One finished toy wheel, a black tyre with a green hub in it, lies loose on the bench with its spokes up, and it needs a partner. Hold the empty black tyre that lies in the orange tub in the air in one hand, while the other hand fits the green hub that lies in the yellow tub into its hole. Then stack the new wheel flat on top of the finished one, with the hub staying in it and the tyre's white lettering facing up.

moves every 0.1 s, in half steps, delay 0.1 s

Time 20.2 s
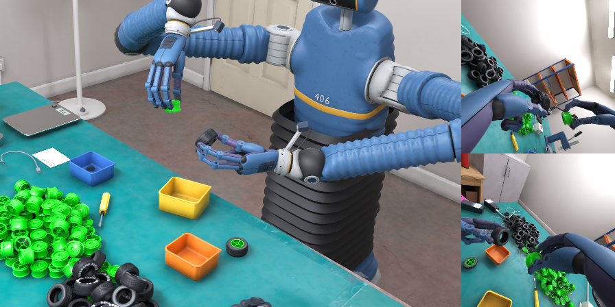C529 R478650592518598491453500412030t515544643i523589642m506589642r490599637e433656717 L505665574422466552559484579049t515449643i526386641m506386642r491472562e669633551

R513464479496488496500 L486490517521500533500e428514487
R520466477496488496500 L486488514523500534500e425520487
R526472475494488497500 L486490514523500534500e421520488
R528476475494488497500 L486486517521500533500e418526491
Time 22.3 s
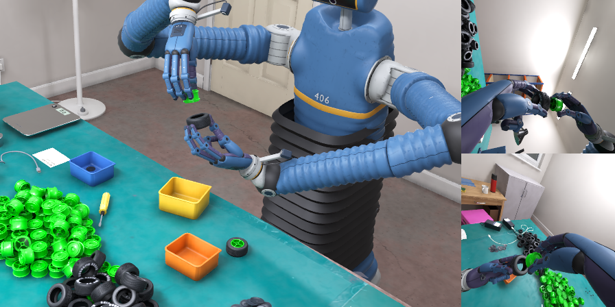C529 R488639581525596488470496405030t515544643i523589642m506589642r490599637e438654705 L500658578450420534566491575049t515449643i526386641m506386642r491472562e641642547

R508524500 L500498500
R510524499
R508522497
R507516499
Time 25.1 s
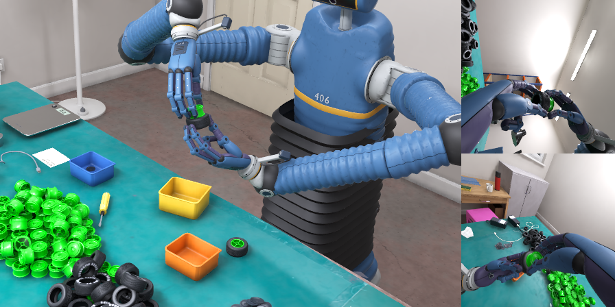C529 R492648579530595492472501404058t517532644i523604641m506605642r489608638e438659704 L499658578452418532566491575049t515449643i526386641m506386642r491472562e640643547

Rt498503500i501504501m500503500
Rt497507499i501499501m501498499
Ri501497501m500496500
Rt499502497i500497501
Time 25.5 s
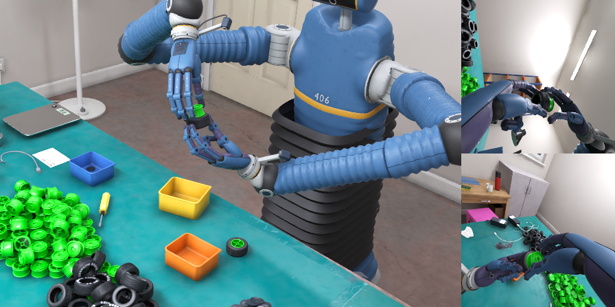C529 R491648579530595492472501404059t516536647i523610642m506609642r489608637e438659704 L499658578452418532566491575049t515449643i526386641m506386642r491472562e640643547

Rt500505501
hold
hold
R497486506t501505499
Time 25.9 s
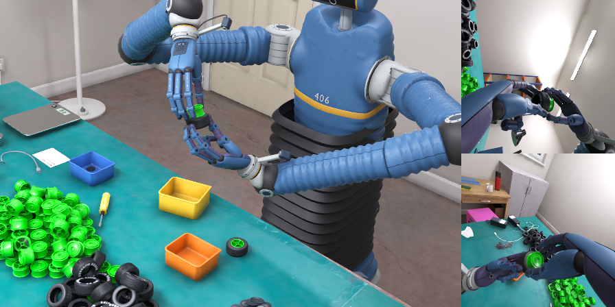C529 R491648579530595492472501404054t515540647i523608642m506608642r489608637e438659704 L499658578452418532566491575049t515449643i526386641m506386642r491472562e640643547

R494476508t500500498
R490466510t500497498
R489462511t499494498
R489464511t499495499
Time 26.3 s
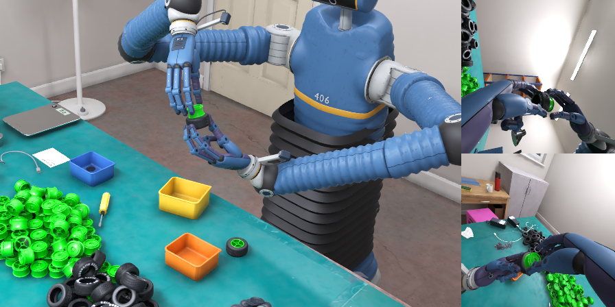C529 R490644580530595493472501404054t516539645i523608642m506608642r489608637e438656704 L499658578452418532566491575049t515449643i526386641m506386642r491472562e640643547

R491474508
R494484506
R499492504
hold
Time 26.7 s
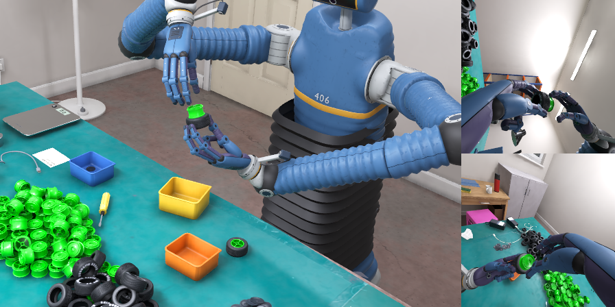C529 R488640581530595493472501404059t515534644i523608642m506608642r489608637e438654705 L499658578452418532566491575049t515449643i526386641m506386642r491472562e640643547

hold
Rt505502500i500503499
Rt533515496i501515496m500511500r500504500
Rt554537481i503536484m500531497r498515497
Rt550556462i503540477m499550485r495538488
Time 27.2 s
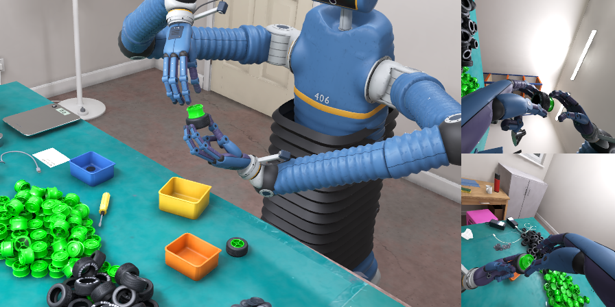C529 R488640581530595492472501404059t538544643i524619640m506616642r489611637e438654705 L499658578452418532566491575049t515449643i526386641m506386642r491472562e640643547

Rt519562450i502527481m498541483r494539484
Rt496545461i501512490m499524485r495532480
Rt487524479i501509491m499510491r497516487
Rt490509493i501507493m500508492r499508492
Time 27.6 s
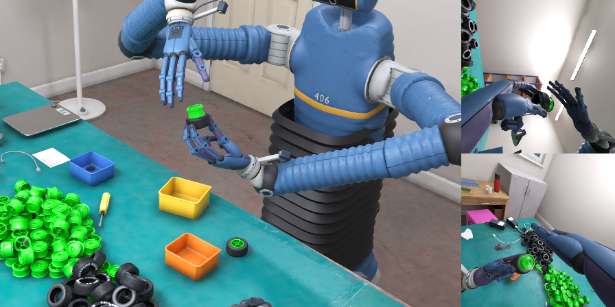C529 R488640581530595492472501404032t571614588i526655617m504666624r483658617e438654705 L499658578452418532566491575049t515449643i526386641m506386642r491472562e640643547

Rt493504498
R504500499496500499500
R507508490487502499500
R510518482477506500500
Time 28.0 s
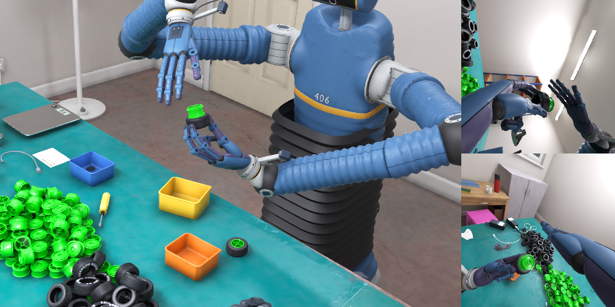C529 R489640580530595490472499404032t563620584i527661611m504672618r482662612e438656705 L499658578452418532566491575049t515449643i526386641m506386642r491472562e640643547

R514526475469510500500
R518530470463510500500
R518534468462510498500
R518534468462510498500
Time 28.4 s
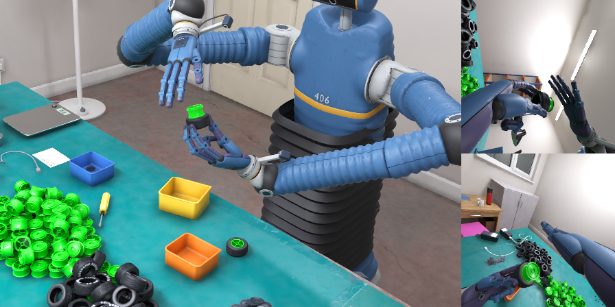C529 R492646573529590467466478409032t562620584i527661611m504672617r482662612e436667708 L499658578452418532566491575049t515449643i526386641m506386642r491472562e640643547

R518534468463510500500
R520532469463510500500
R520532472466508500500
R520538475473506498500
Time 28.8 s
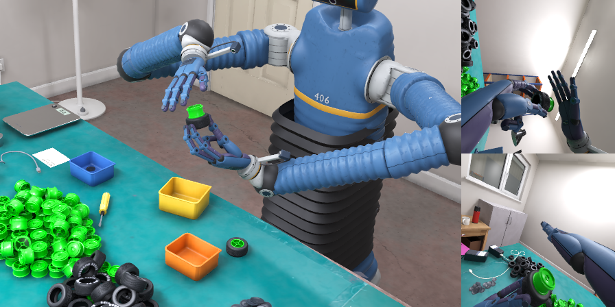C529 R496653565526578443459456420032t562620584i527661611m504672617r482662612e436681708 L499658578452418532566491575049t515449643i526386641m506386642r491472562e640643547

R521546479483504500500
R518546485492502500500
R514536492
R510526496
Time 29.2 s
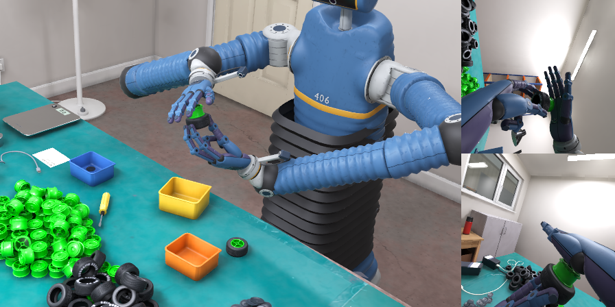C529 R500662560525572435457448426032t562620584i527661611m504672617r482662612e439691706 L499658578452418532566491575049t515449643i526386641m506386642r491472562e640643547

R507518499
R507518499
R508520497
R508522497
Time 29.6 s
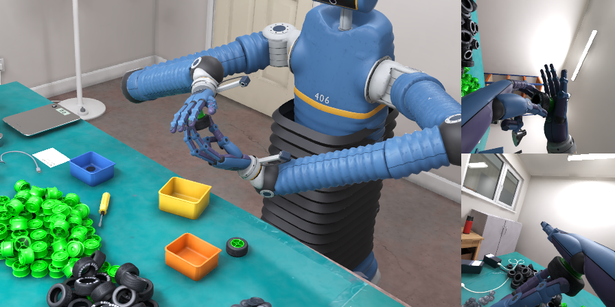C529 R501666559525572435458448426032t562620584i527661611m504672617r482662612e439693706 L500659578451419532566490575049t515449643i525386641m506385642r491472562e640644546

R508524497
R510526496
R513528496497502497500
R513530496
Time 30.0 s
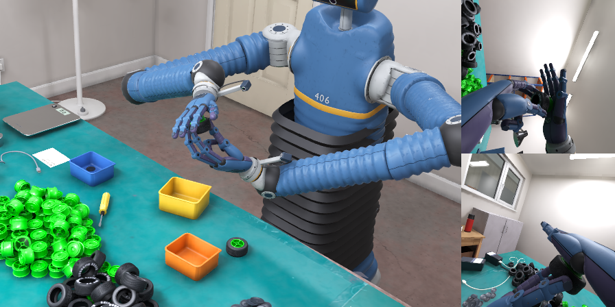C529 R502668558524573436458448425032t562620584i527661611m504672617r482662612e440694706 L500660577450419531565488575049t514449642i525386641m506385642r491472562e641644546

R511532494e513546493
R507520496
R510522496
R510520496
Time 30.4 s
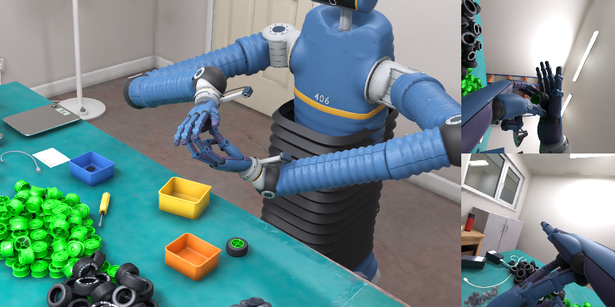C529 R503672557524573436458448426032t562620584i527661611m504672617r482662612e441697705 L500660577450419530565488575049t514449642i525386641m506385642r491472562e641644546

R511522497 L496478510
R508522497
hold
hold
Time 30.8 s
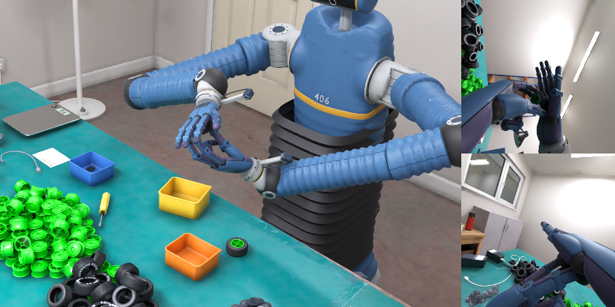C529 R503674557524573436458448425032t562620584i527661611m504672617r482662612e441698705 L500660577450419530565488575049t513449642i525385641m506384642r491472562e641644546

hold
R510518496r499500500
R510522496
R510524496
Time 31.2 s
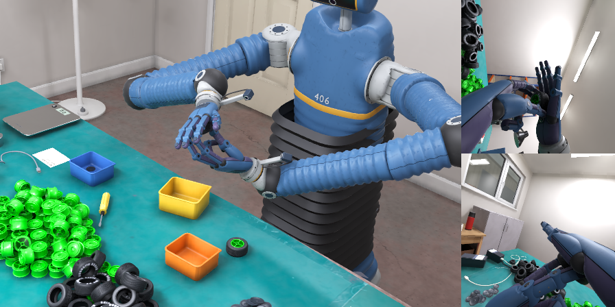C529 R504674557524573436458448425032t562620584i527661611m504672617r482662612e441698705 L500660577450419530565488575049t513449642i525385641m506384642r491472562e641644546

R509524494
R509524494
R510522496
hold
